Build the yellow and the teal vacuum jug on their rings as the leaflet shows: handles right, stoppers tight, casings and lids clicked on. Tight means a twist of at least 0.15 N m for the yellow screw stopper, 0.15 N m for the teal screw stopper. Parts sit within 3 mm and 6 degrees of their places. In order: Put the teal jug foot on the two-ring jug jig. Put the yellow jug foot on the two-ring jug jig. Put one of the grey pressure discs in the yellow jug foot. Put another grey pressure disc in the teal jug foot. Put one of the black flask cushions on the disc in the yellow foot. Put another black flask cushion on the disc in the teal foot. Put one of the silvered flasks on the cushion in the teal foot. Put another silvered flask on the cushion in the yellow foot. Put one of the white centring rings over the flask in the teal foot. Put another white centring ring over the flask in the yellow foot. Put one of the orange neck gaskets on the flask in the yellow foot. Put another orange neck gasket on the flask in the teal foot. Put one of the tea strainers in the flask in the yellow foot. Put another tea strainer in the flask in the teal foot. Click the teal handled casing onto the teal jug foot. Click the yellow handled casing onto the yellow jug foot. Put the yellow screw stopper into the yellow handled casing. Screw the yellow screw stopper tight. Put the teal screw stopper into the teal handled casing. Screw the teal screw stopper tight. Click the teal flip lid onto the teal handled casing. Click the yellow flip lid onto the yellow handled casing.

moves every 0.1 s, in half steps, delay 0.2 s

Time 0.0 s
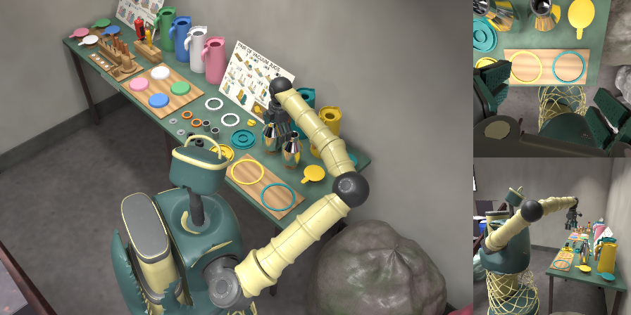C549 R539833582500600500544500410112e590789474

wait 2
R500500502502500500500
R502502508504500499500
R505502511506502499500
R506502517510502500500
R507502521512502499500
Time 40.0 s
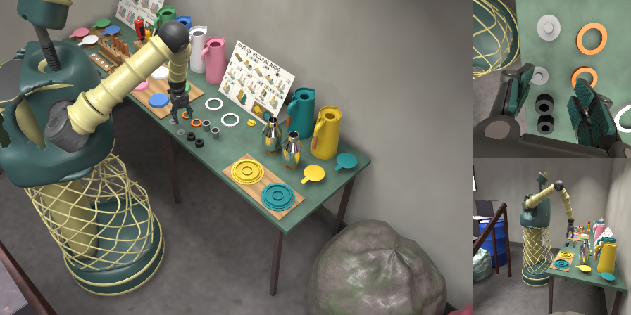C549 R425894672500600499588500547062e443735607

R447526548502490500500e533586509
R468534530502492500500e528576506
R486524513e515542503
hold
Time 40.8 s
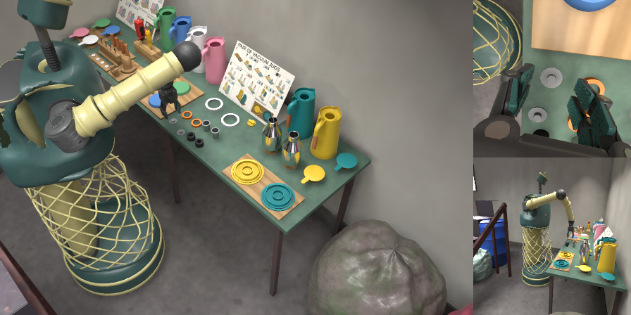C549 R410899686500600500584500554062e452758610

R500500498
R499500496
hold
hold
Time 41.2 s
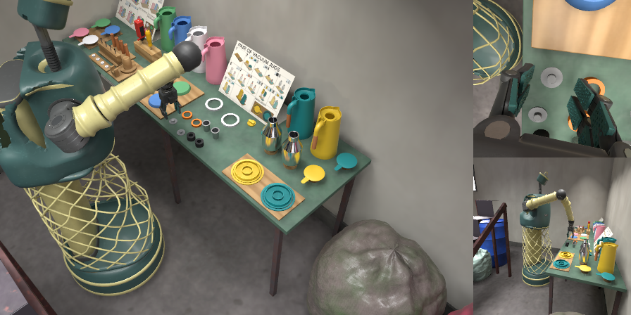C549 R410899685500600500584500554062e452758610

hold
R500500500500500500494
hold
hold
hold
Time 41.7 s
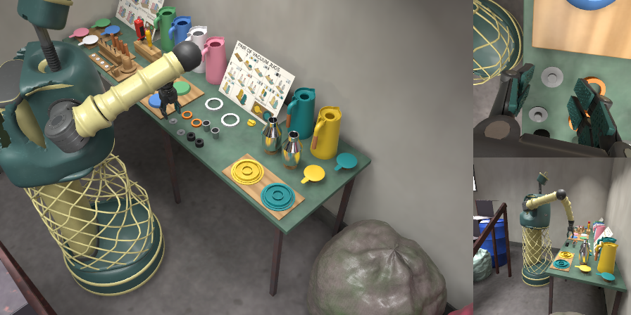C549 R411899685500600500584500554059e452758609

R500512502
R502536500e519548494
R503550497e528572488
R503548497e516558499
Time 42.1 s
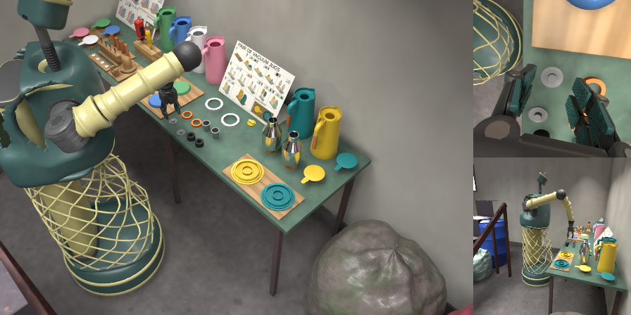C549 R411900685500600500584500554056e452758610

R502532500e502526508
Re497508507
R500502498
hold
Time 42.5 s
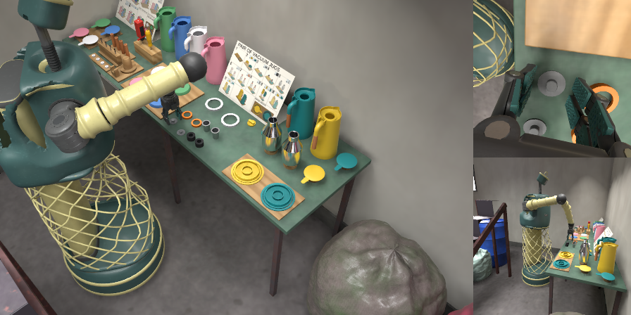C549 R411910685499600500584500554056e456770609

hold
R498500502500500500460
R498500502498500500460
R500500500498500500460
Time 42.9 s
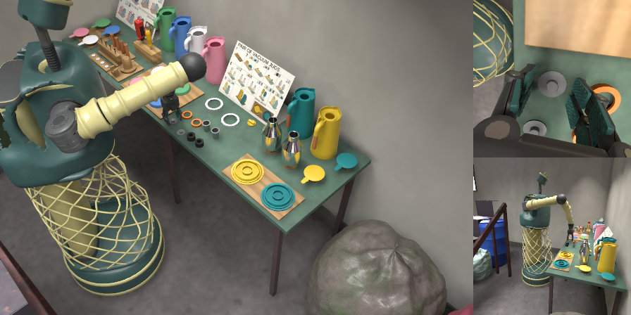C549 R411910685500600500584500554056e455770609

R500500500500500500460
R500500500500500500482
hold
R500484498
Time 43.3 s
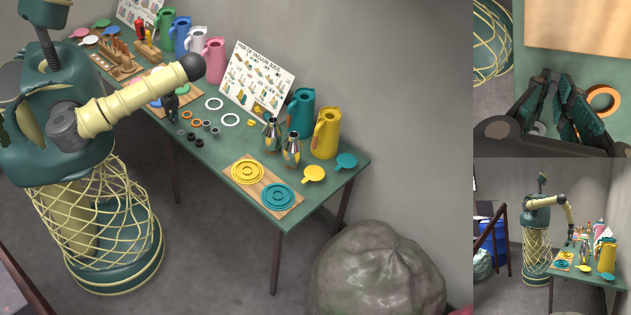C549 R411910685500600500584501554014e455770610

R502458498
R515440486500502500500e508458463
R536432468500506500500e517452439
R552446450500508502500e522456424
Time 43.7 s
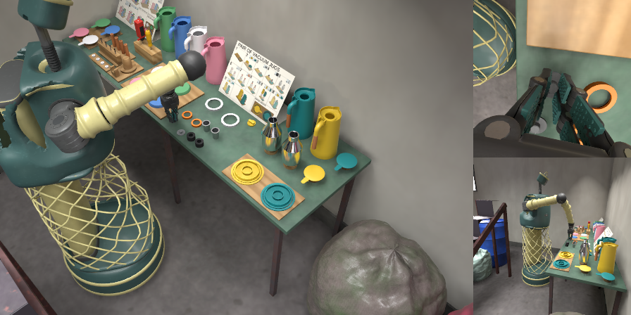C549 R411906685499600500584501554013e455767608

R568472438500506500500e525472419
R575494430500506500500e527488416
R578500428498506500500e525492417
R578502428498506500500e521492420
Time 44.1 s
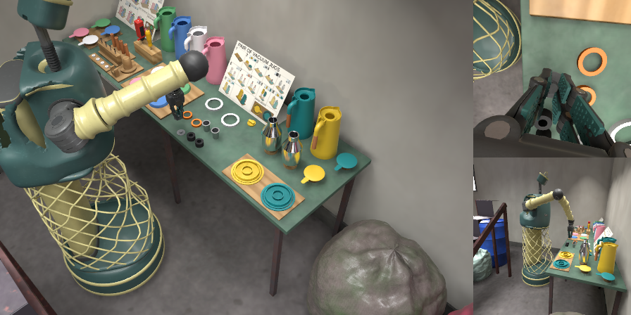C549 R422895675500600500586500551013e460758593

R578502426500506498500e519494418
R576502426500506498500e515494419
R578504426500506500500e513498417
R578502428498504500500e511500418
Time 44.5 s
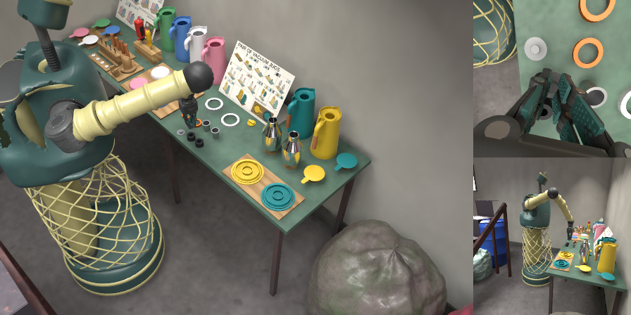C549 R439895659499600500589500546013e465756574

R578502428498504498500e508502423
R576502428500506498500e504502425
R576502428500506500500e502502426
R576502428500506500500e500504426
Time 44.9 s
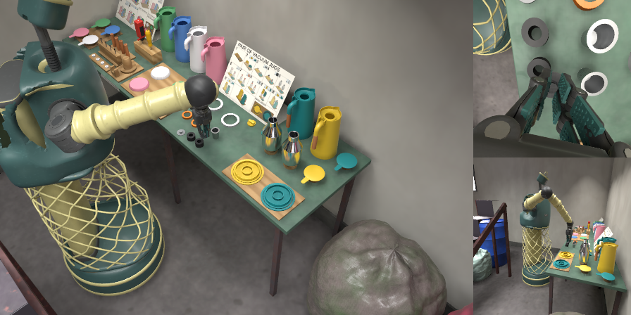C549 R457896643499600500590501543013e467757555

R576502428500506498500e499508429
R576502428498506498500e497510431
R576502428498506500500
R576502426500506500500
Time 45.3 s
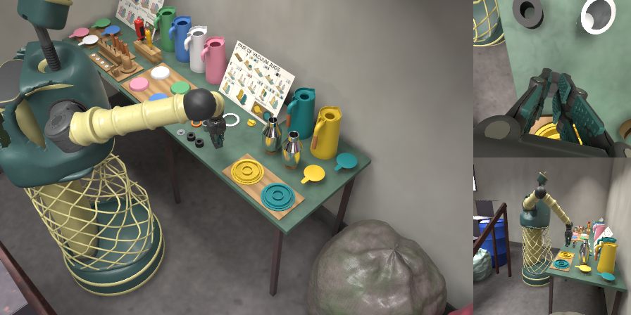C549 R474897627499600500592500539013e468758538

R576502428500506498500e493512440
R575502430500504498500e494518444
R573502431500504500500e493516450
R564502439500506498500e493512459
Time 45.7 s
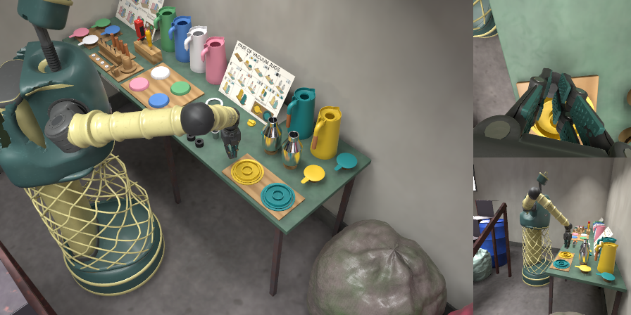C549 R491897611499600500594501535013e466760524

R551502450e495512468
R532500468
R514498489
R502498500498502500500
